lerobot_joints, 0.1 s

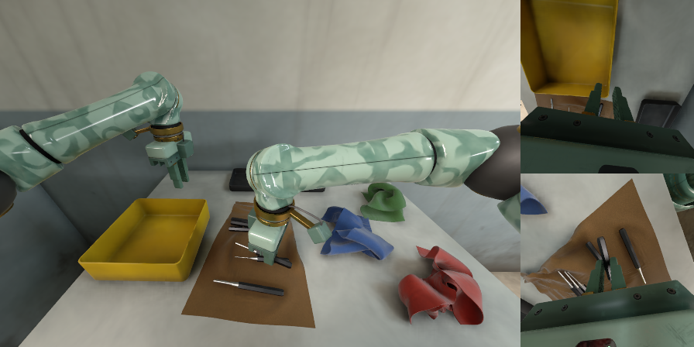R joints 121 18 -99 108 133 -98 52, 454 -23 898, 0 0 -100, -91 41 0, 12. L joints 114 31 -80 74 143 -135 -6, 616 213 980, -1 1 -100, 99 -17 -1, 21. Torso joints 188. Base. Head 0 32. Camera 227 0 1242, 85 0 -52, 0 -100 0
{"right_j1.pos": 121.2, "right_j2.pos": 17.6, "right_j3.pos": -99.0, "right_j4.pos": 107.6, "right_j5.pos": 132.5, "right_j6.pos": -97.9, "right_j7.pos": 52.2, "right_grip.pos": 11, "left_j1.pos": 113.8, "left_j2.pos": 31.4, "left_j3.pos": -79.8, "left_j4.pos": 73.6, "left_j5.pos": 142.9, "left_j6.pos": -135.0, "left_j7.pos": -6.2, "left_grip.pos": 19, "t1.pos": 187.8, "forward.pos": 0.0, "left.pos": 0.0, "turn_left.pos": 0.0, "pan.pos": 0.0, "tilt.pos": 31.6}

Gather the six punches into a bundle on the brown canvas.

{"right_j1.pos": 119.9, "right_j2.pos": 17.8, "right_j3.pos": -97.6, "right_j4.pos": 108.2, "right_j5.pos": 132.1, "right_j6.pos": -99.7, "right_j7.pos": 45.4, "right_grip.pos": 8, "left_j1.pos": 113.8, "left_j2.pos": 31.4, "left_j3.pos": -79.8, "left_j4.pos": 73.6, "left_j5.pos": 142.9, "left_j6.pos": -135.0, "left_j7.pos": -6.2, "left_grip.pos": 19, "t1.pos": 187.8, "forward.pos": 0.0, "left.pos": 0.0, "turn_left.pos": 0.0, "pan.pos": -0.1, "tilt.pos": 31.6}
